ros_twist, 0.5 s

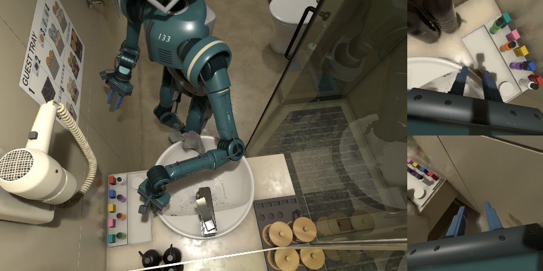R 368 -41 982, 66 14 -74, 20 -98 0, 35. L 496 423 953, 38 9 -92, 24 -97 1, 30. Base. Camera 458 640 1912, -29 -30 -91, -76 64 3

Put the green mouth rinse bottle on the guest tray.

right_twist: {linear: {x: 0.000, y: 0.000, z: 0.000}, angular: {x: 0.00, y: 0.00, z: 0.00}}
right_gripper: {position: 0.035}
left_twist: {linear: {x: 0.269, y: -0.007, z: -0.034}, angular: {x: 0.01, y: 0.00, z: 0.05}}
left_gripper: {position: 0.030}
cmd_vel: {linear: {x: 0.000, y: 0.000}, angular: {z: 0.000}}
